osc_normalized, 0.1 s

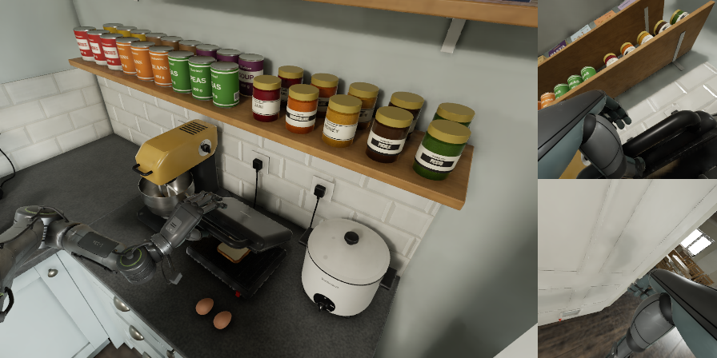R 689 -495 526, 0 0 -100, 100 0 0, 114, tips 18 -13 147, 25 124 148, 5 125 149, -15 125 145, -33 123 122. L 448 608 265, 70 55 -45, -34 -29 -89, 64, tips 19 -9 147, 25 -90 150, 5 -90 149, -15 -91 145, -33 -94 130. Camera 453 -6 865, 18 78 -60, 98 -19 5

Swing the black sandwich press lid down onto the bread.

[0.000, 0.000, 0.000, 0.000, 0.000, 0.000, -1.00, 0.000, 0.000, 0.000, 0.000, 0.000, 0.000, 0.000, 0.000, 0.000, 0.000, 0.000, 0.000, 0.000, 0.000, 0.000, -0.044, -0.040, -0.119, -0.014, 0.011, -0.019, -0.46, -0.001, 0.022, 0.000, 0.000, -0.023, 0.002, 0.000, -0.018, 0.001, 0.000, -0.020, 0.000, 0.003, -0.011, 0.002]
